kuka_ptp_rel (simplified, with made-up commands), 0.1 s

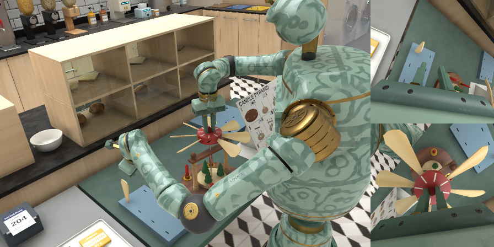R joints 82 31 -74 123 -142 130 101, 362 -97 267, 0 0 -100, 85 52 0, 17. L joints 55 26 -45 87 87 -88 49, 583 97 200, 31 -49 -82, -36 -86 37, 30. Torso joints 370. Base. Camera 129 901 853, 27 -84 -48, -96 -27 -7

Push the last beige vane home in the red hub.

R: GRIP(0.0)
L: PTP_REL {A1 0.56, A2 -1.25, A3 -1.22, A4 -1.96, A5 -3.56, A6 0.79, A7 -2.75}
